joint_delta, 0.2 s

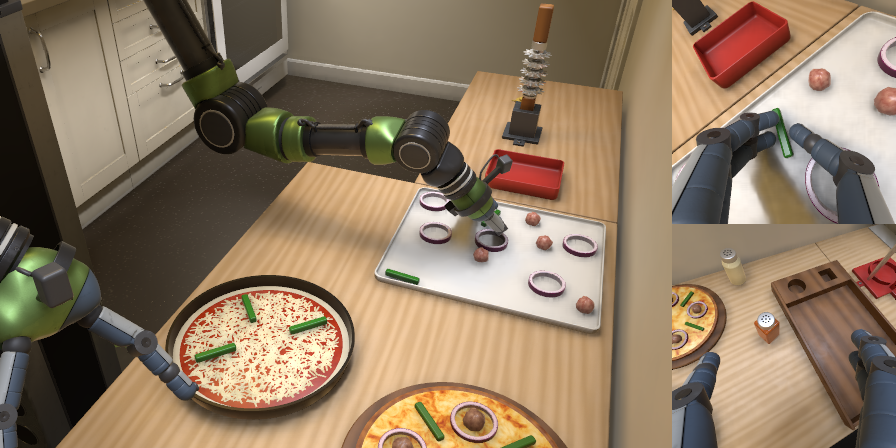R joints 43 9 137 50 -110 87, 472 -453 1027, 58 -35 -74, -42 -90 10, 126, tips 0 -75 146, 12 74 147, -12 74 147. L joints -6 22 79 -11 -59 122, 715 269 824, 31 67 -68, 69 -65 -32, 11, tips 0 14 145, 12 -14 147, -12 -15 146. Torso joints 561. Base. Camera 741 -688 1439, -26 78 -57, 95 32 0

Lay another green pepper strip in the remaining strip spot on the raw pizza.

R499500500500500500500 L501500496501501500497t500499500i500502499m500501500 B500500500
